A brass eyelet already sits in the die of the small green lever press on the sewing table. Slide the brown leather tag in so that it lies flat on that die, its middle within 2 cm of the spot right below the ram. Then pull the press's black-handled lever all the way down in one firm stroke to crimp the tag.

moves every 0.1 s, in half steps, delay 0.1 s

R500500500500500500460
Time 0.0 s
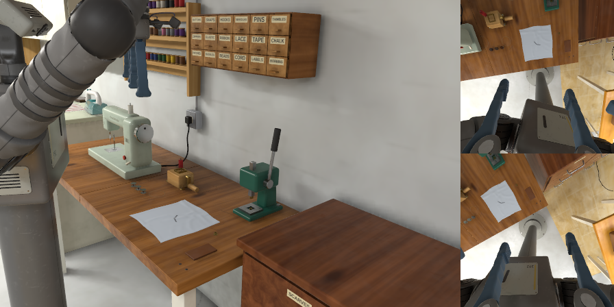C518 R445540486500600500536500407124e451502407 L425540545500600500536500407124e382497614

R505514503501498498460
R512536507503496495460
R524568512505492490500
R535596519509490487460
R540616524510488485474
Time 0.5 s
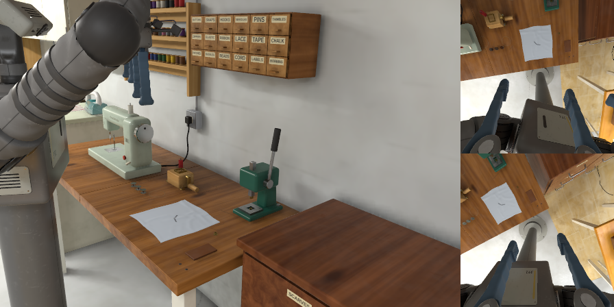C518 R448547488503600502538500408076e453505407 L425540545500600500536500407124e382497614

R543626525510486485500
R543630525511486482500
R545630524511486482500
R543630525511486482500
R543630525511484482500
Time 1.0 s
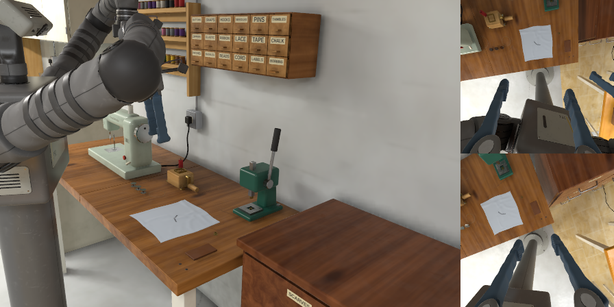C518 R457573493514599509547502412063e461519405 L425540545500600500536500407124e382497614

R543630525511484482500
R543630525513484481500
R543630525513486481500
R543630525511486480500
R540630524511486480500e518588497
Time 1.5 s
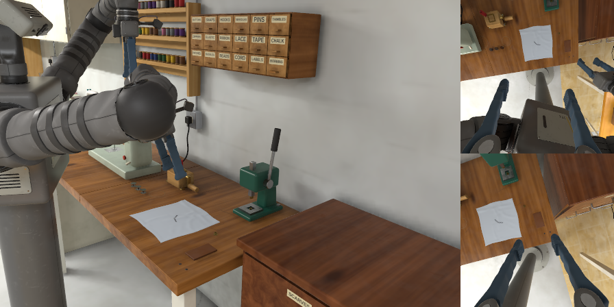C518 R466600498525595519556502417063e467535404 L425540545500600500536500407124e382497614

R538632522511486480500
R537632520511486482500
R535634519509488487500
R532634516505492490500
R529636514
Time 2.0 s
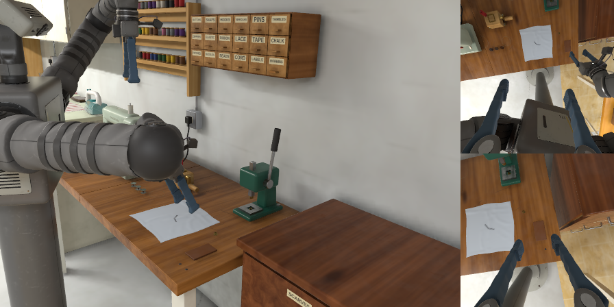C518 R473627502533590528564500423063e471552404 L425540545500600500536500407124e382497614

R527634513
R522628510
R517610508
R514584504
R509558503
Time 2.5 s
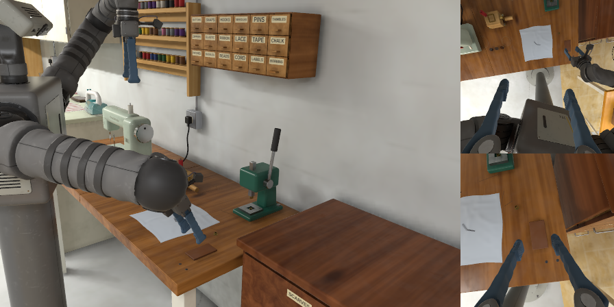C518 R478652505534589529565500424063e471569407 L425540545500600500536500407124e382497614

R507536502502500499500
R504522501
hold
hold
hold
